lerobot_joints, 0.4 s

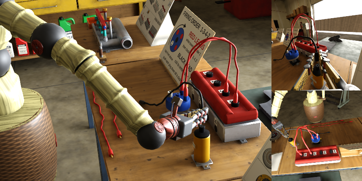R joints 48 24 76 28 81 78 53, 681 -325 199, 77 59 -24, 61 -79 -1, 15. Torso joints 261. Camera 213 -1482 951, 19 86 -47, 97 -25 -6
{"j1.pos": 48.3, "j2.pos": 24.0, "j3.pos": 76.4, "j4.pos": 28.1, "j5.pos": 81.5, "j6.pos": 78.3, "j7.pos": 53.1, "grip.pos": 12, "t1.pos": 261.4}

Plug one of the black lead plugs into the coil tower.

{"j1.pos": 48.2, "j2.pos": 23.8, "j3.pos": 76.6, "j4.pos": 28.3, "j5.pos": 81.6, "j6.pos": 78.3, "j7.pos": 53.0, "grip.pos": 0, "t1.pos": 261.4}
